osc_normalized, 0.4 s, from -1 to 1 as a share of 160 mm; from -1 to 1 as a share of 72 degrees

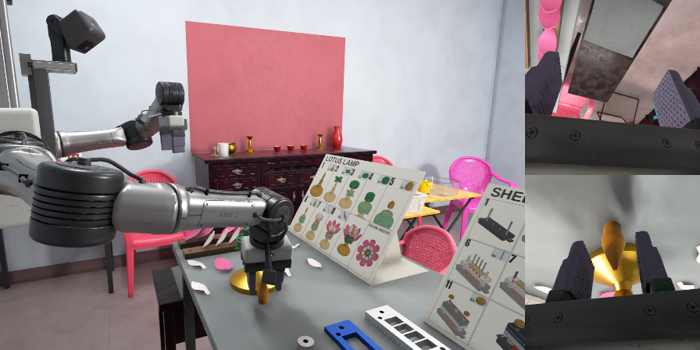R 442 -547 832, 8 20 -98, -93 37 0, 44. L 448 -18 1077, 0 0 -100, 0 100 0, 94. Base. Camera 66 -1083 1178, 56 81 -17, 82 -57 0

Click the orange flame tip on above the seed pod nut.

[0.018, 0.032, -0.176, 0.007, 0.000, 0.000, 0.05, 0.000, 0.000, 0.000, 0.000, 0.000, 0.000, -1.00, 0.000, 0.000, 0.000]
